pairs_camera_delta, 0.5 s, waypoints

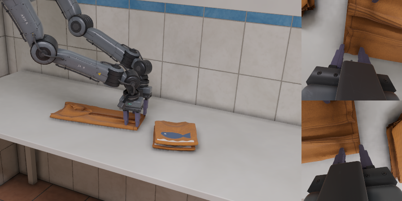R -82 96 1681, 0 87 49, 97 13 -22, 40. L -52 51 1796, -7 97 24, -97 -13 22, 40. Base. Camera 1552, 4 -93 -37

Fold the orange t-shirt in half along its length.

R: position x=+1 y=+9 z=+4 rotation rx=+0.0 ry=+0.0 rz=-0.1 | L: position x=-1 y=+10 z=+4 rotation rx=+0.0 ry=+0.0 rz=-0.1 | base forward=+0 left=+0 turn_left=+0.0
